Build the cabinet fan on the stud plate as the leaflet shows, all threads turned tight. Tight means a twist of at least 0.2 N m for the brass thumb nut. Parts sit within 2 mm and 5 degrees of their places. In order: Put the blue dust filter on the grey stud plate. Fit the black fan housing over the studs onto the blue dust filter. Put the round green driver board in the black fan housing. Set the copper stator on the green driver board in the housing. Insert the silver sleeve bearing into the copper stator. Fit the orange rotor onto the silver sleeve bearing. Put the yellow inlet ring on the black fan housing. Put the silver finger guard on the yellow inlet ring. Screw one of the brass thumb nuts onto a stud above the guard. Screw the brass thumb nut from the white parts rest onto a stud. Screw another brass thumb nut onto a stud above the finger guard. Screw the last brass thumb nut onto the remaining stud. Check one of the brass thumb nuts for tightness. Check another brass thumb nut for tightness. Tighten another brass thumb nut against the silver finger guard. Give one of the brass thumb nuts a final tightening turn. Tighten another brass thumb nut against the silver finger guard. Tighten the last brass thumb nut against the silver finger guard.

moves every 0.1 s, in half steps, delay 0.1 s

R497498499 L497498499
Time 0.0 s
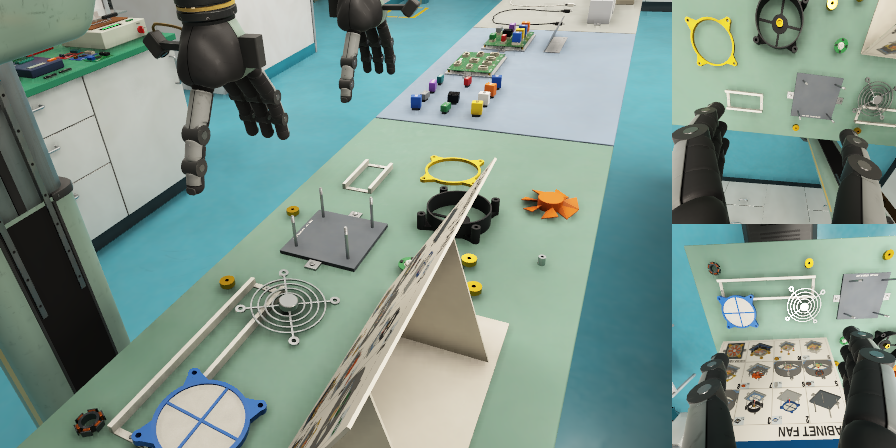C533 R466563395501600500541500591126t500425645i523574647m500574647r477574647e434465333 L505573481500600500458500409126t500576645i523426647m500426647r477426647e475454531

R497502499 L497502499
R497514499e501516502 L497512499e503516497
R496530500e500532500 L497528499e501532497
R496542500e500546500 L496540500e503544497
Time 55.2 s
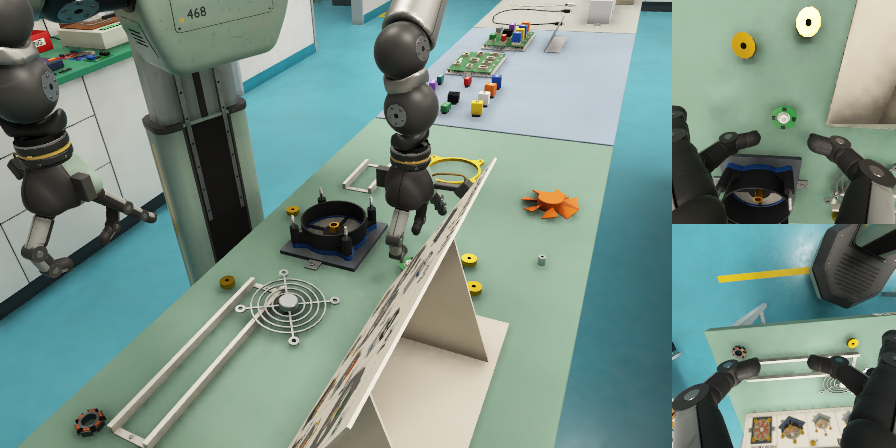C533 R409600397500600500546500589048t500466629i523603629m500532631r477599632e339515410 L520627433500600500452500412048t500534629i523398629m500468631r477398629e543512491

L502542506
L501538504
L501530504
L500522506
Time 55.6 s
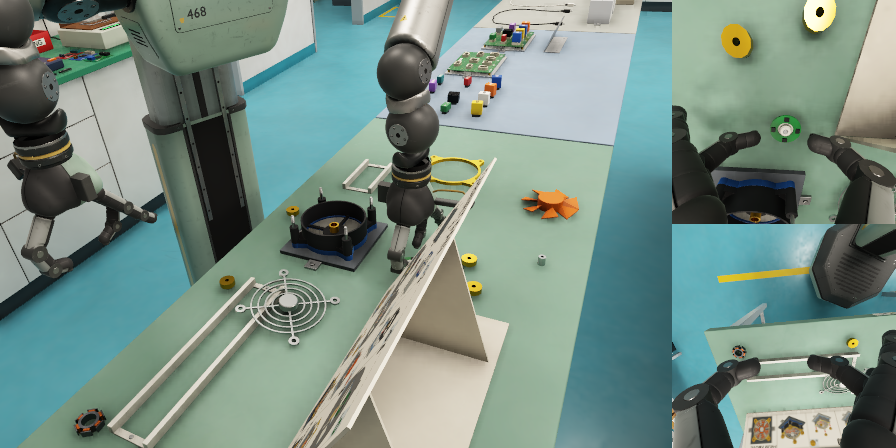C533 R409600397500600500546500589048t500466629i523603629m500532631r477599632e339515410 L520636433500600500453500412048t500534629i523398629m500468631r477398629e542518490

L501512504
hold
hold
hold
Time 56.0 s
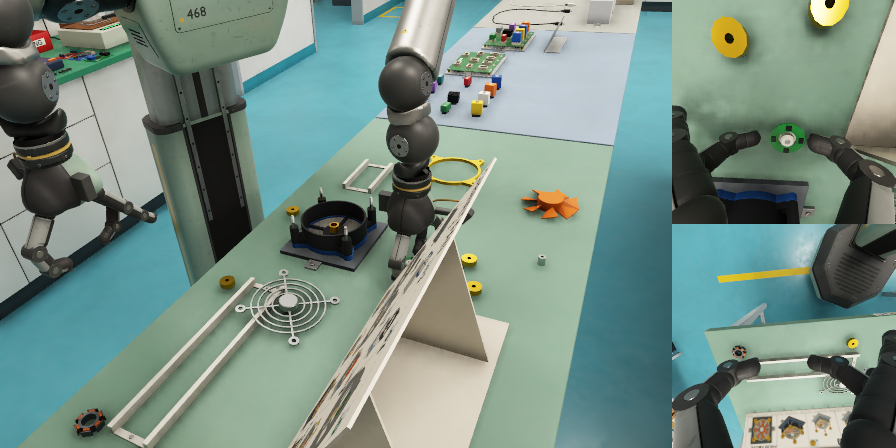C533 R409600397500600500546500589048t500466629i523603629m500532631r477599632e339515410 L520639434500600500453500412048t500534629i523398629m500468631r477398629e542520490

Lt500497500m500503500
Lt500496500m500505500
hold
Lm500505500
Lt500495500m500505500
Lt500494500m500505500
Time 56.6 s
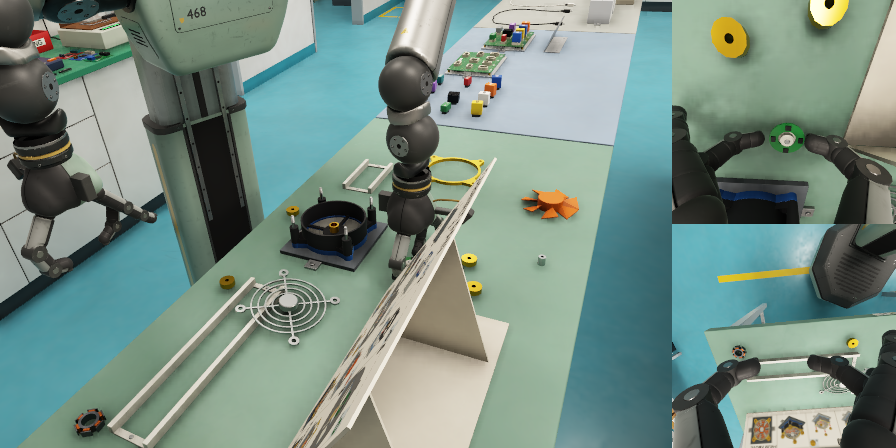C533 R409600397500600500546500589048t500466629i523603629m500532631r477599632e339515410 L520639434500600500453500412040t500531629i523398629m500473631r477398629e542520490

Lm500505500
Lt500501499m500501499
Lt500499499i500502502m500504498r500502502
Lt500498498i500505504m500506497r500506505
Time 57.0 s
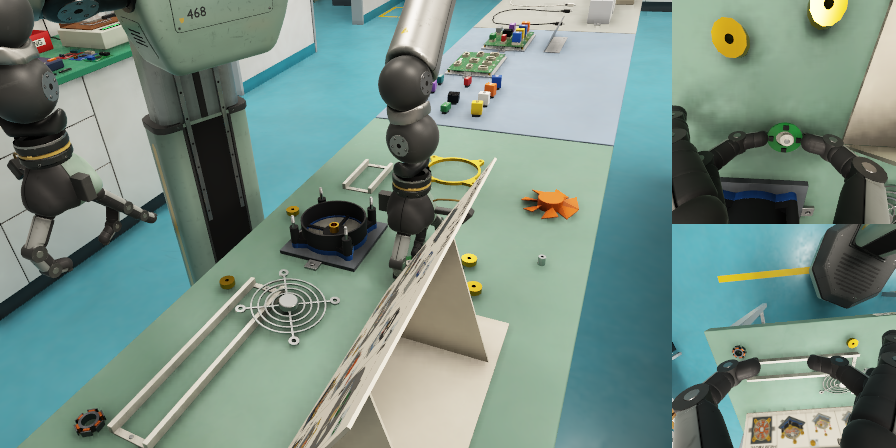C533 R409600397500600500546500589048t500466629i523603629m500532631r477599632e339515410 L520639434500600500453500412034t500528629i523398629m500476631r477398629e542520490

Li500506505
Lt500497499i500506505r500506505
Lt500497499i500506505m500505499r500506505
Li500507505r500507505
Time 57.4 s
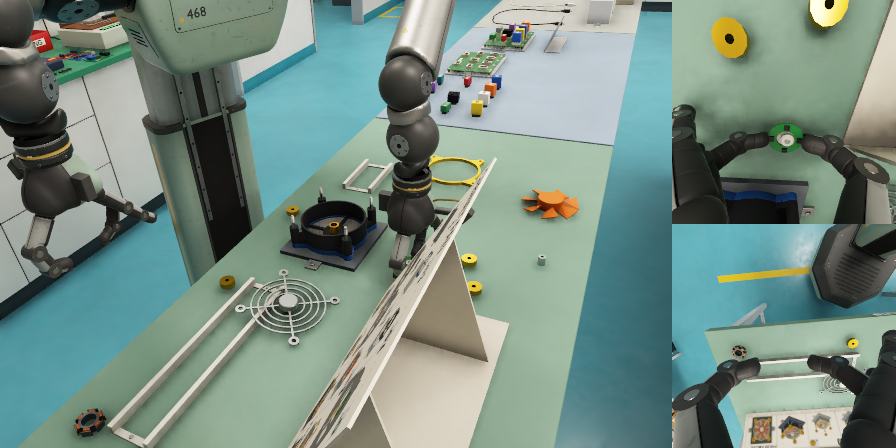C533 R409600397500600500546500589048t500466629i523603629m500532631r477599632e339515410 L520639434500600500453500412032t500527629i523404635m500477630r477404635e542520490

Lt500497499i500507504r500507505
L499492503t500497499i500507504m500505499
L499482503i500507504r500505503
L501456502
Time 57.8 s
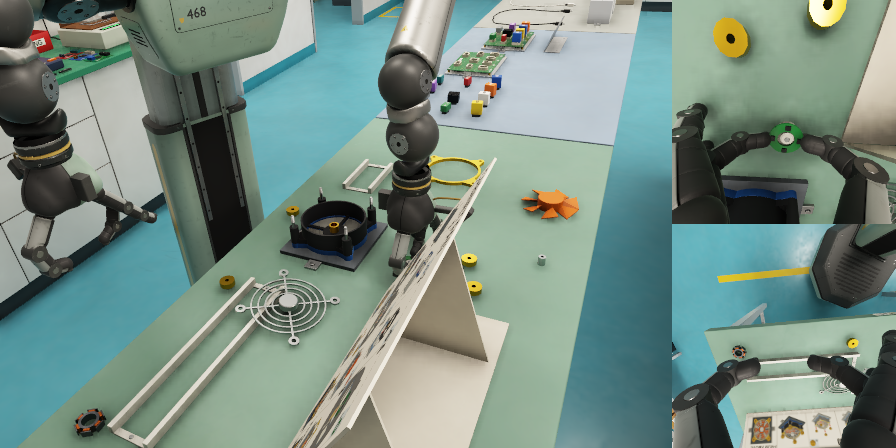C533 R409600397500600500546500589048t500466629i523603629m500532631r477599632e339515410 L520638434500600500453500412030t500526628i523412640m500479630r477411640e542520490

L501426502t500496499i500505503m500505499
L489410511r500502501
L469410525e503436518
L448428543t500496499m500505498r500502501
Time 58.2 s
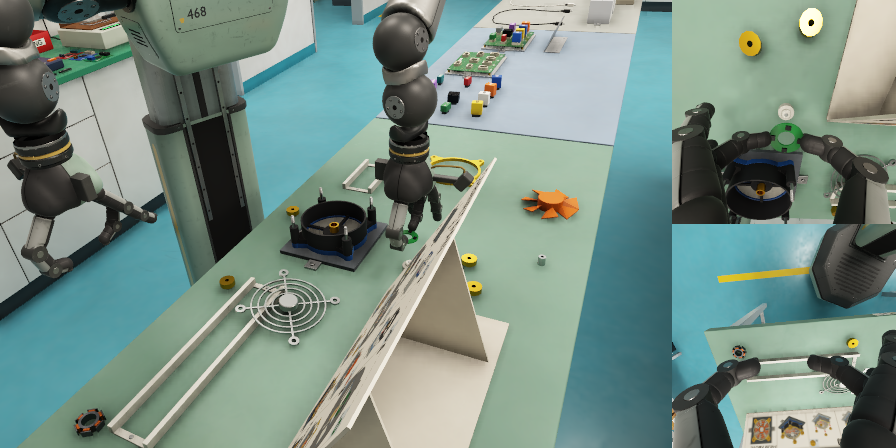C533 R409600397500600500546500589048t500466629i523603629m500532631r477599632e339515410 L518622435500600500453500412028t500526629i523418643m500479631r477415642e544511493

L427464560500502500500
L416490569r500502501
L414498571
L416502569498500501500
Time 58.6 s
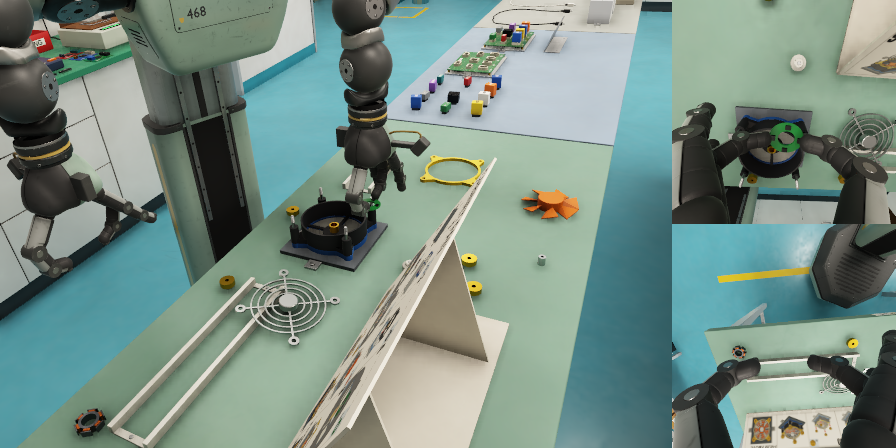C533 R409600398500600500546500589048t500466629i523603629m500532631r477599632e339515410 L503615448501600499452500412028t500525629i523418643m500479631r477416642e545503496

L422510564e487504484
L442524549
L475540523
L494550507
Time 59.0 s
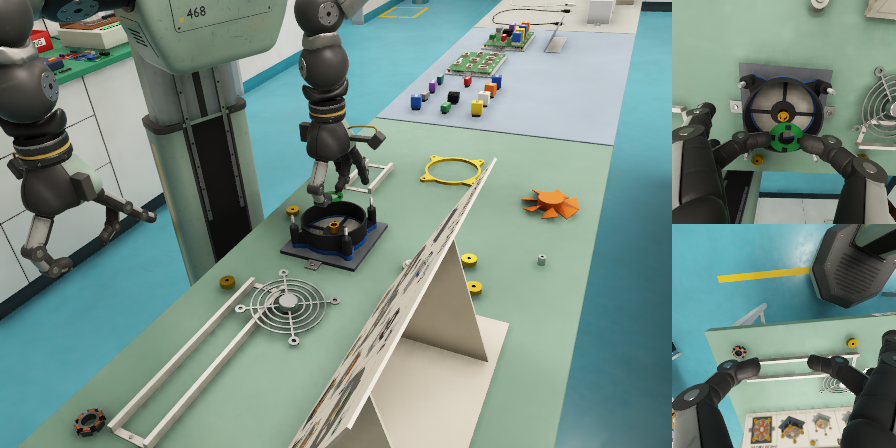C533 R409600398500600500546500589048t500466629i523603629m500532631r477599632e339515410 L489619460500600498452498412028t500525629i523418643m500479631r477417643e543505493

L503552501
L503544503
L500536504
L499522503
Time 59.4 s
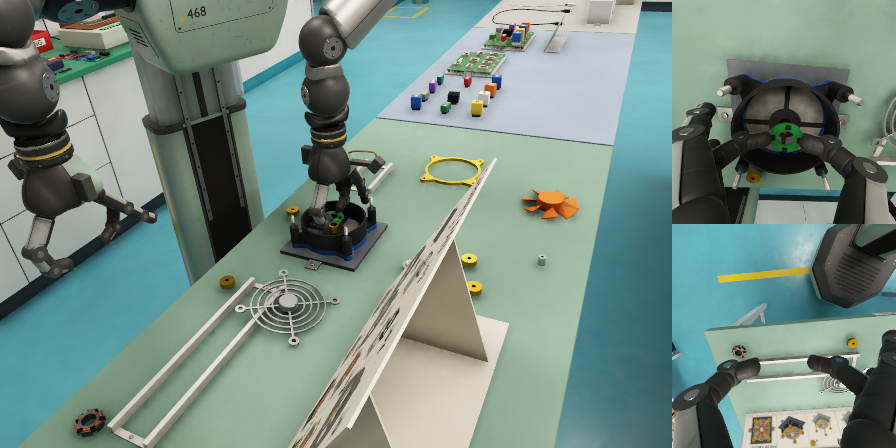C533 R409600397500600500546500589048t500466629i523603629m500532631r477599632e339515410 L489630460500600498452499412028t500525629i523418643m500479631r477417643e542513490

hold
hold
hold
hold
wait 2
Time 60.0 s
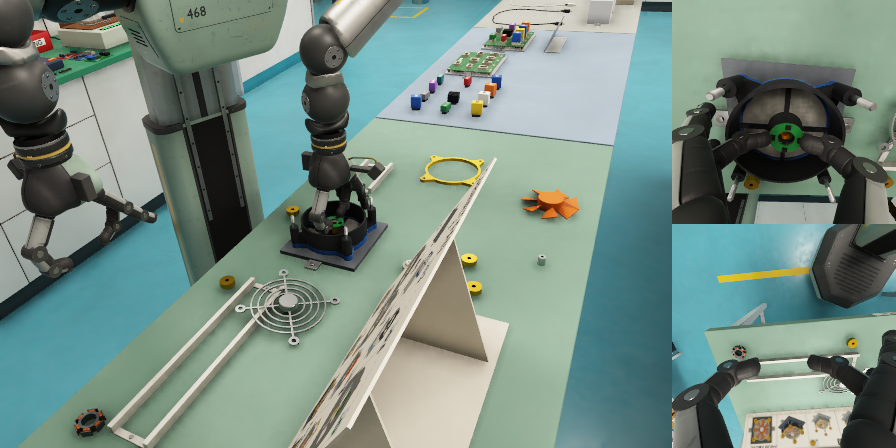C533 R409600397500600500546500589048t500466629i523603629m500532631r477599632e339515410 L489632460500600498452498412028t500525629i523418643m500479631r477417643e542515490

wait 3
L501500504500494496500
L500502504500490494500
L497504503500492496500
L499504503499496498500
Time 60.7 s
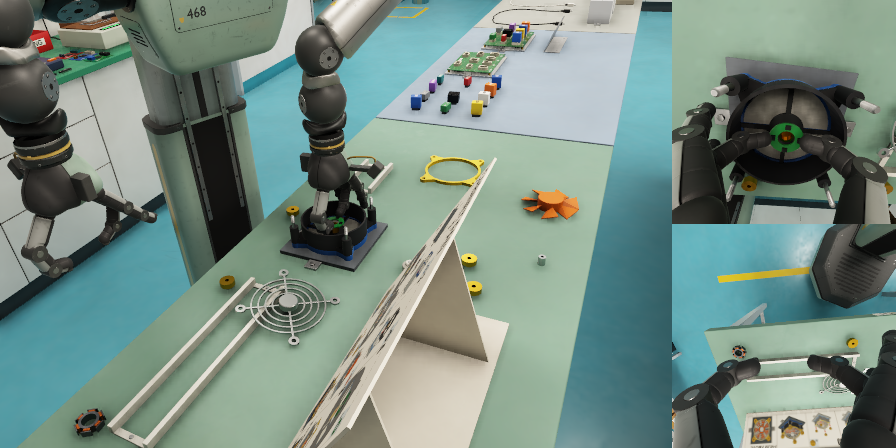C533 R409600397500600500546500589048t500466629i523603629m500532631r477599632e339515410 L489632460503600498456500410028t500525629i523418643m500479631r477417643e541515489

L501504504
L501504504500498500500
L501504502
L499504503
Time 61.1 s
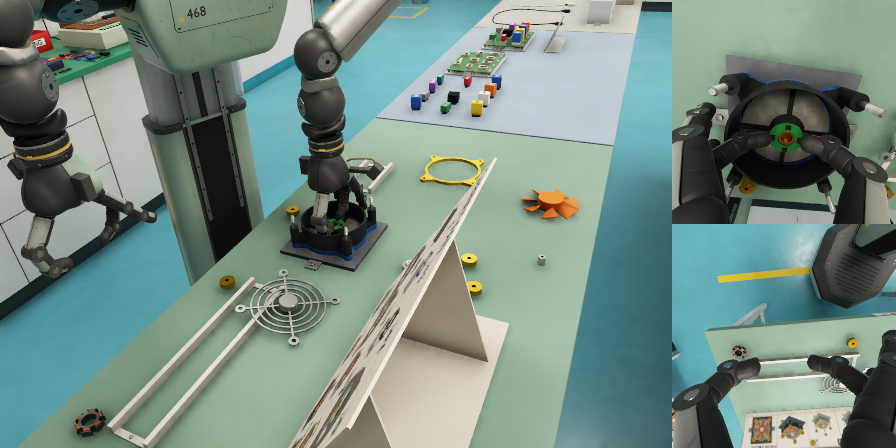C533 R409600398500600500546500589048t500466629i523603629m500532631r477599632e339515410 L489633460503600498458500409028t500525629i523418643m500479631r477417643e540516488

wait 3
Lt500498500m500503499
Lt500499500m500501500
L501498502t500501500m500499500
hold
